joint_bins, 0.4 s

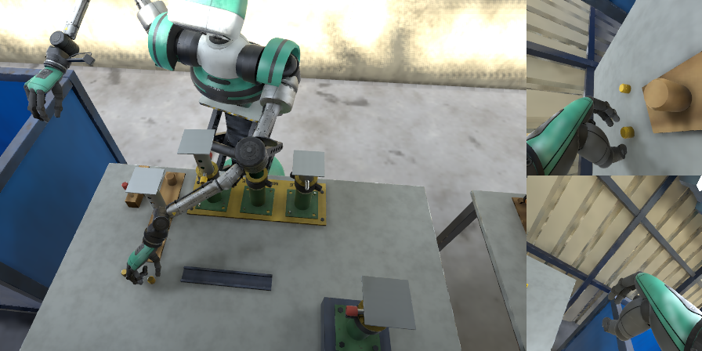R joints 31 140 -29 129 41 -1 89, 490 -371 389, 47 5 -88, 88 9 47, 31, tips 15 23 125, 24 70 125, 6 69 126, -10 40 66, -22 39 59. L joints 77 7 -86 45 40 -37 5, 721 34 40, 34 35 -87, -71 71 0, 40, tips 15 -19 124, 24 -74 126, 6 -74 125, -10 -40 66, -22 -39 60. Torso joints 209. Base. Camera 881 526 1074, -53 -25 -81, -41 91 -1

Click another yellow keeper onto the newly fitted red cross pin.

128 128 128 128 128 128 128 83 128 128 128 128 128 128 128 128 128 128 128 128 128 128 128 122 120 127 113 124 137 127 107 128 128 128 128 128 128 128 128 128 128 128 128 128 128 128 128 128 128 128
